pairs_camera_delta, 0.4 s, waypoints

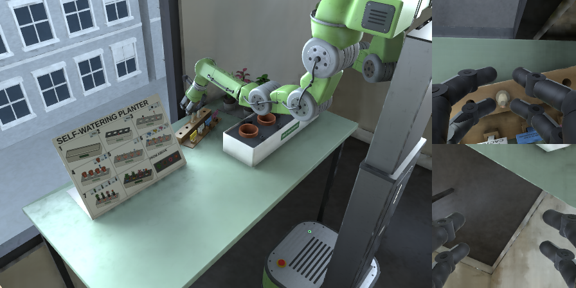R 490 -398 1729, 1 79 61, -98 -12 18, 77, tips 18 -46 147, 18 47 147, -18 47 147, -18 -47 147. L -113 -156 1582, -30 54 78, 68 -45 58, 14, tips 18 15 146, 18 -15 145, -18 -16 145, -18 15 146. Base. Camera 1744, 0 -79 -61

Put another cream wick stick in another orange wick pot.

R: position x=+0 y=+0 z=+0 grip=-1 thumb thumb_x=+0 thumb_y=+0 thumb_z=+0 index index_x=+0 index_y=+0 index_z=+0 middle middle_x=+0 middle_y=+0 middle_z=+0 ring ring_x=+0 ring_y=+0 ring_z=+0 | L: position x=+0 y=+11 z=+8 rotation rx=+0.1 ry=-0.1 rz=+0.1 grip=+4 thumb thumb_x=+0 thumb_y=+2 thumb_z=+1 index index_x=+0 index_y=-3 index_z=+1 middle middle_x=+0 middle_y=-2 middle_z=+1 ring ring_x=+0 ring_y=+3 ring_z=+1 | base forward=+0 left=+0 turn_left=+0.0
